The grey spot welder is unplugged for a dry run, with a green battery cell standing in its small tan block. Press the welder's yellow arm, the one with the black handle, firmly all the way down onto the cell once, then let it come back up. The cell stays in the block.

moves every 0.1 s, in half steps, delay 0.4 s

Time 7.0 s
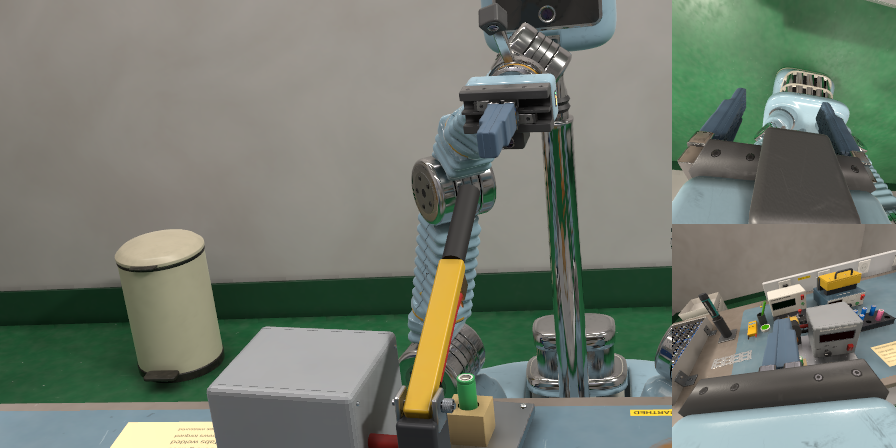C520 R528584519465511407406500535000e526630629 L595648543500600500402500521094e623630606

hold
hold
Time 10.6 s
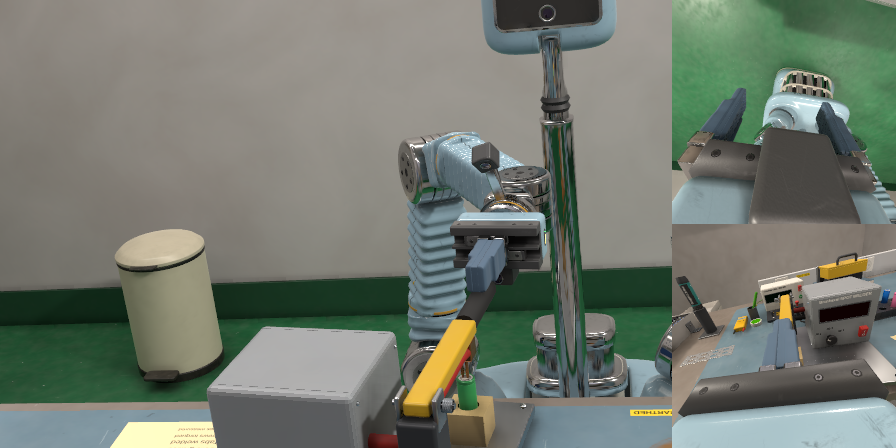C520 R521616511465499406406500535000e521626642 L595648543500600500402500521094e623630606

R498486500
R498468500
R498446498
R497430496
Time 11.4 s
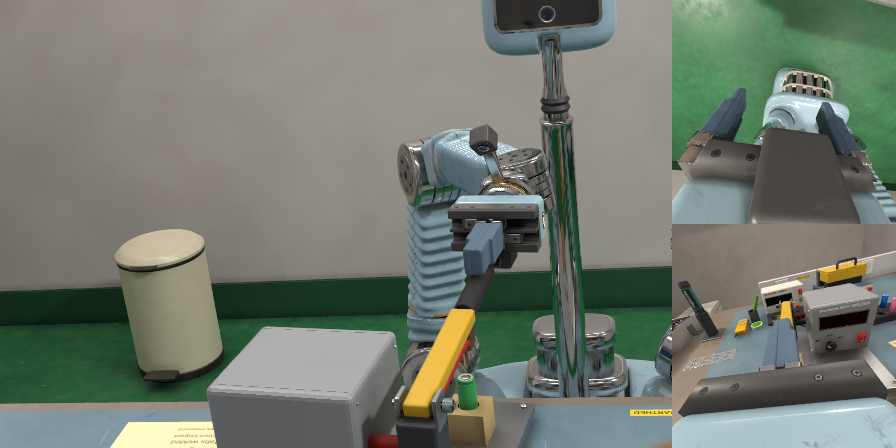C520 R521610510465500406406500535000e521627641 L595648543500600500402500521094e623630605

R496434491
R500450502
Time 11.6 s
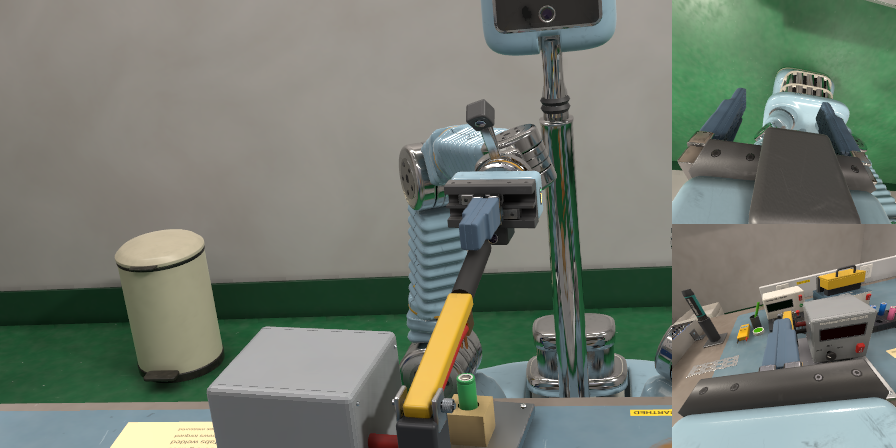C520 R520602509465500406406500535000e521627638 L595648543500600500402500521094e623630606

R505462515498498500540
R511472534500498500540
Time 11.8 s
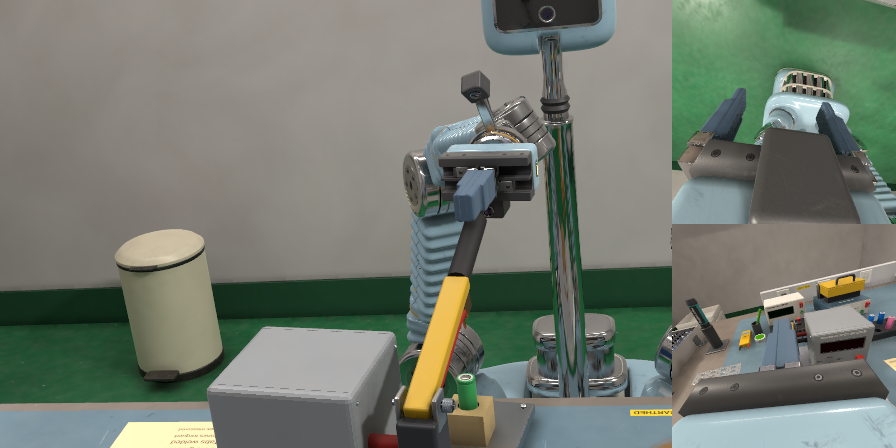C520 R519594507464500407407500536000e522628633 L595648543500600500402500521094e623630606

R519478551500500500540
R527486570500500500540
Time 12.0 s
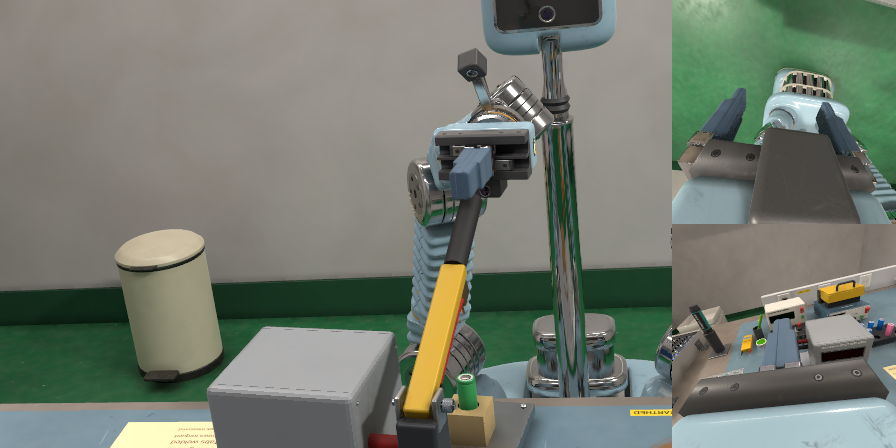C520 R519587507465500407407500535000e523630627 L595648543500600500402500521094e623630606

R531492583498500500540
R531498592500500500540
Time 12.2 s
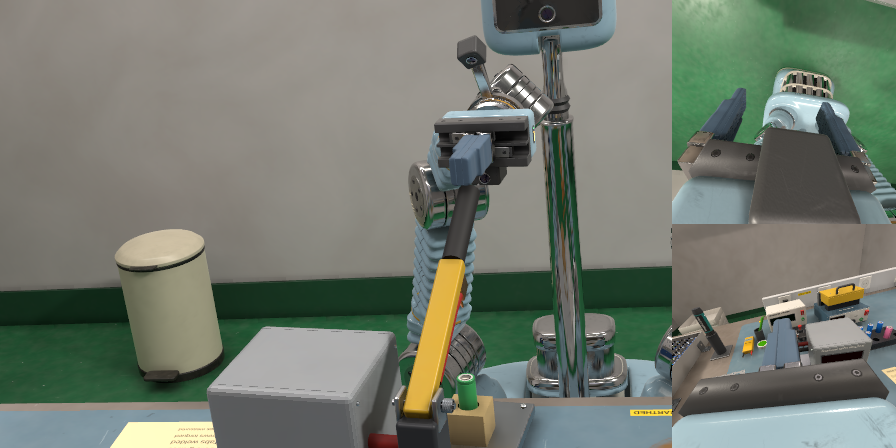C520 R519585508465500406406500535005e523630627 L595648543500600500402500521094e623630606

R530502586500500500539
R525502570
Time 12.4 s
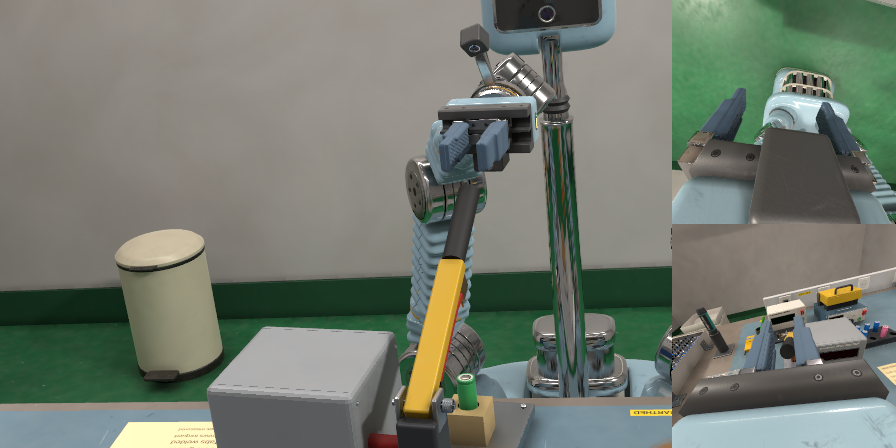C520 R522584513465500406406500535034e523629630 L595648543500600500402500521094e623630606

R517500554
R508498531
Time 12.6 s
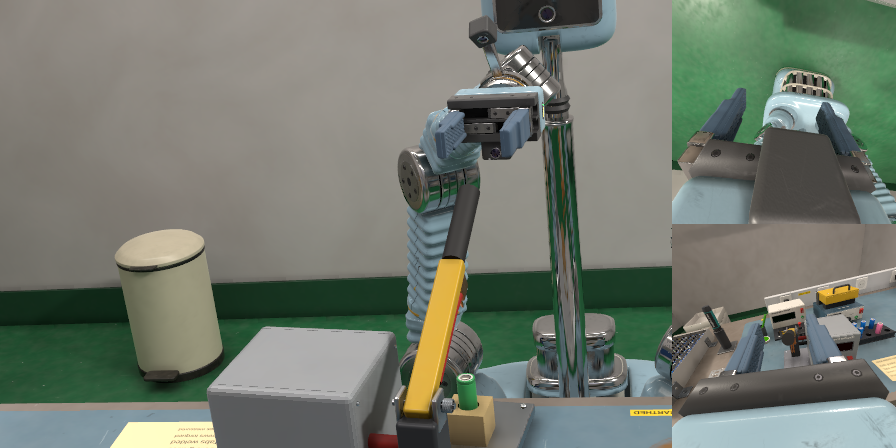C520 R525583522465500406406500535063e521627637 L595648543500600500402500521094e623630606

hold
hold
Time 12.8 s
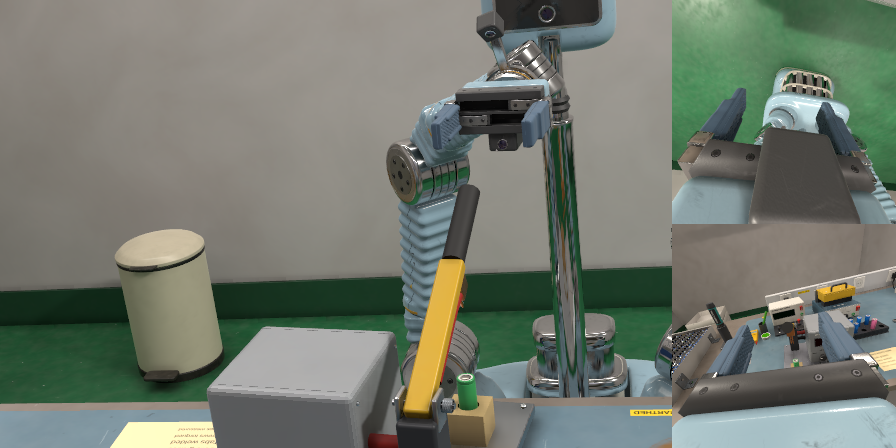C520 R528584530466500406406500534091e518626644 L595648543500600500402500521094e623630606

R500498502
hold
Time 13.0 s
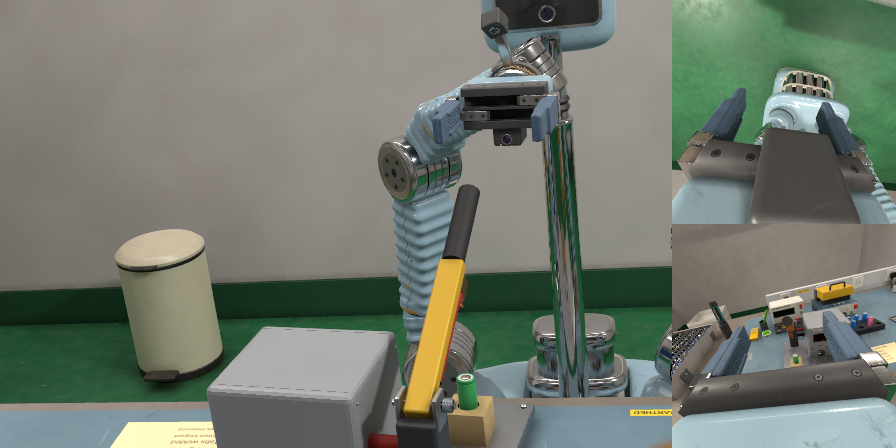C520 R529584535465500406406500535094e515626648 L595648543500600500402500521094e623630605

hold
hold
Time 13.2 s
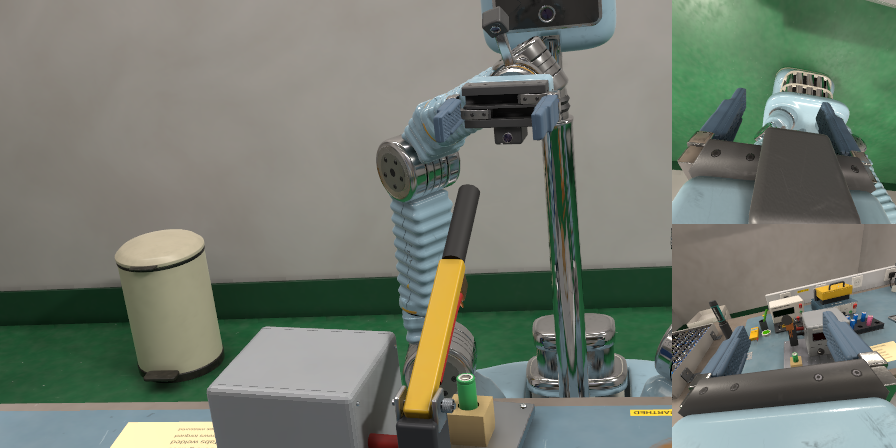C520 R530584535465500406406500535094e515626649 L595648543500600500402500521094e623630605

hold
hold
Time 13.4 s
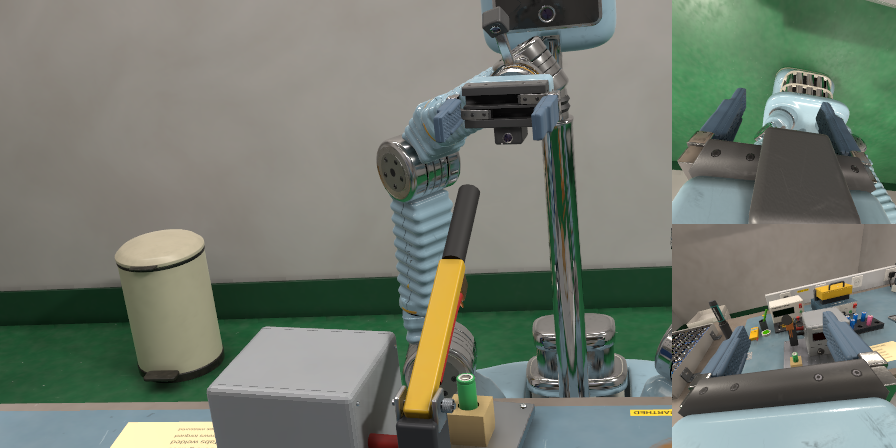C520 R530584535465500406406500535094e515626649 L595648543500600500402500521094e623630606

hold
hold
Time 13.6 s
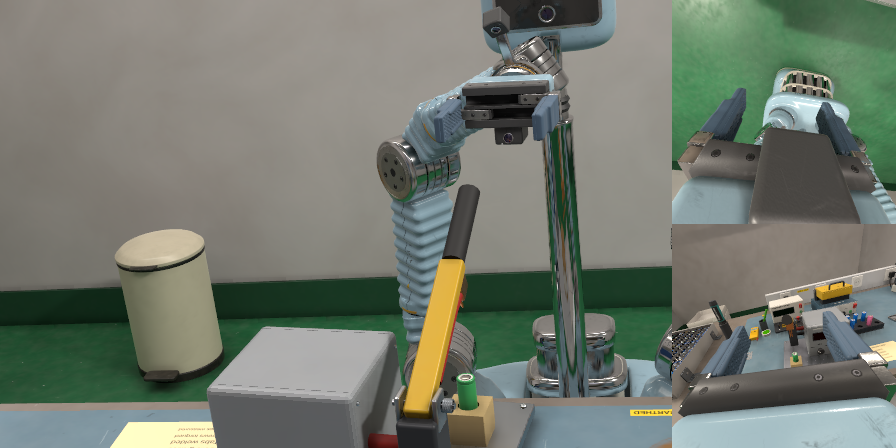C520 R530584535465500406406500535094e515626649 L595648543500600500402500521094e623630606

hold
hold
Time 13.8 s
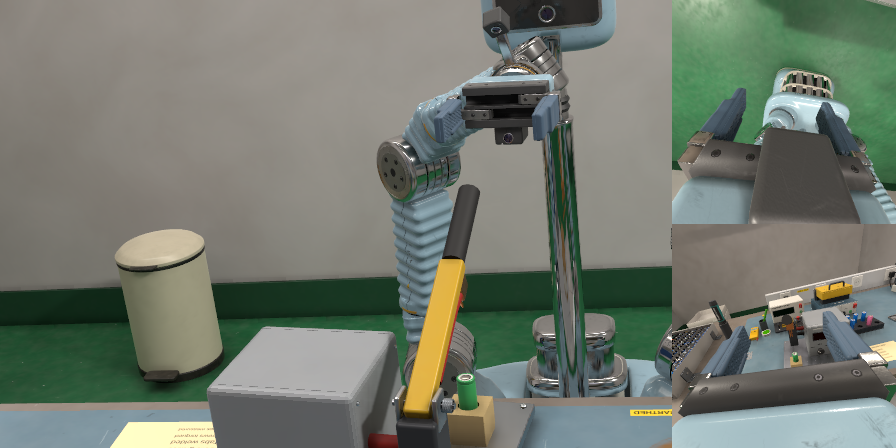C520 R530584535465500406406500535094e515626649 L595648543500600500402500521094e623630606

done
